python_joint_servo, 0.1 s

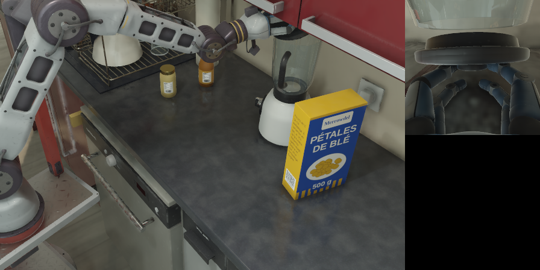R joints -65 28 91 0 -40 -90, 630 750 1344, 41 89 19, -91 42 0, 46, tips 18 -30 147, 18 31 147, -18 19 145, -18 -19 145. Torso joints 405. Base. Camera 1215 -286 1877, -50 58 -64, 75 66 0
arm.servo_j([-1.139, 0.481, 1.594, 0.003, -0.699, -1.572])
arm.gripper.move(0.046)
arm.move_thumb(0.018, -0.030, 0.147)
arm.move_index(0.018, 0.031, 0.147)
arm.move_middle(-0.018, 0.019, 0.145)
arm.move_ring(-0.018, -0.019, 0.145)
torso.move(0.405)
base.move(0.000, 0.000, 0.000)

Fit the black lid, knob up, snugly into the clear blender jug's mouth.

arm.servo_j([-1.139, 0.501, 1.549, 0.003, -0.636, -1.570])
arm.gripper.move(0.031)
arm.move_thumb(0.018, -0.022, 0.145)
arm.move_index(0.018, 0.019, 0.144)
